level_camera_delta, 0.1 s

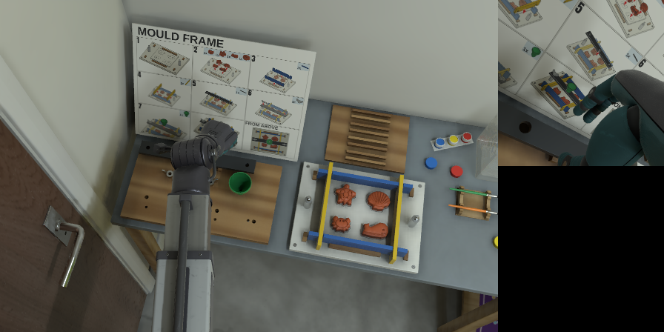R -90 1234 584, 1 100 -1, 34 0 94, 47, tips 15 17 122, 23 78 123, 6 78 123, -9 32 79, -18 32 70. Base. Camera 1318, 0 92 40, 100 1 0

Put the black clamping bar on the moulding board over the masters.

R466518513501487501499t500500500i500500500m500500500r500499500l500501501 B500500500
